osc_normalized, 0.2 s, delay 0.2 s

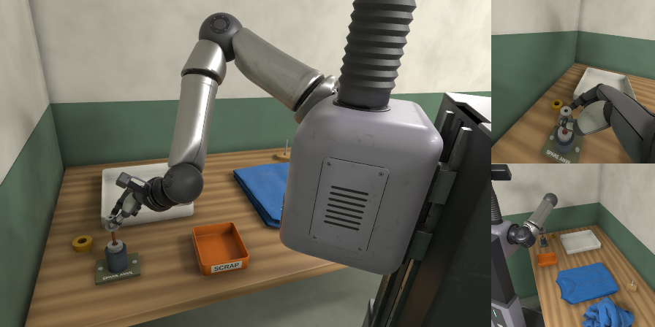R 471 -6 134, 53 42 -74, 62 -78 0, 7, tips 13 26 104, 13 53 106, 5 38 54, -8 35 49. Base. Camera 68 414 526, 27 -86 -43, -94 -33 7

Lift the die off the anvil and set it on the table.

[-0.026, -0.204, -0.031, 0.000, 0.002, 0.015, 1.00, 0.007, 0.021, -0.008, 0.005, -0.022, -0.008, 0.000, 0.000, 0.000, 0.000, 0.000, 0.000, 0.000, 0.000, 0.000]
